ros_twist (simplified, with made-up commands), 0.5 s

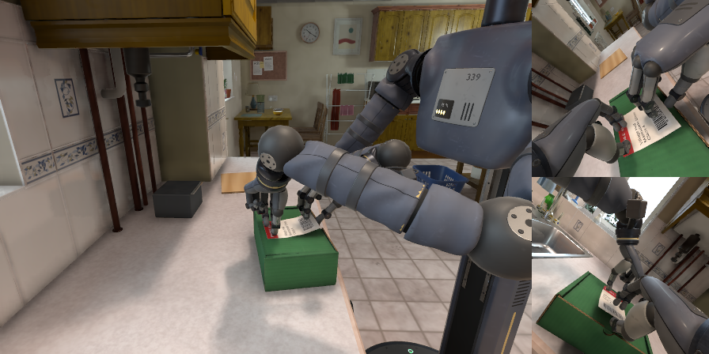R 442 -7 1013, 49 -2 -87, 87 -5 49, 20, tips 15 27 124, 24 62 125, 7 62 125, -10 41 64, -22 40 59. L 531 -9 1001, 1 -3 -100, 1 100 -3, 22, tips 14 -28 124, 23 -65 126, 6 -66 125, -10 -40 66, -21 -39 60. Base. Camera 680 547 1305, -22 -92 -32, -97 24 -1

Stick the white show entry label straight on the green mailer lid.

right_twist: {linear: {x: -0.001, y: 0.000, z: -0.001}, angular: {x: 0.02, y: 0.20, z: 0.00}}
right_gripper: {position: 0.016}
right_thumb: {thumb_x: 0.000, thumb_y: 0.003, thumb_z: 0.000}
right_index: {index_x: 0.000, index_y: 0.000, index_z: 0.000}
right_middle: {middle_x: 0.000, middle_y: 0.000, middle_z: 0.000}
right_ring: {ring_x: 0.000, ring_y: 0.000, ring_z: 0.002}
right_little: {little_x: 0.001, little_y: -0.001, little_z: 0.002}
left_twist: {linear: {x: 0.000, y: 0.000, z: 0.000}, angular: {x: 0.00, y: 0.00, z: 0.00}}
left_gripper: {position: 0.025}
left_thumb: {thumb_x: 0.001, thumb_y: 0.003, thumb_z: 0.001}
left_index: {index_x: 0.000, index_y: 0.000, index_z: 0.000}
left_middle: {middle_x: 0.000, middle_y: 0.000, middle_z: 0.000}
left_ring: {ring_x: 0.000, ring_y: 0.000, ring_z: 0.000}
left_little: {little_x: 0.000, little_y: 0.000, little_z: 0.000}
cmd_vel: {linear: {x: 0.000, y: 0.000}, angular: {z: 0.000}}
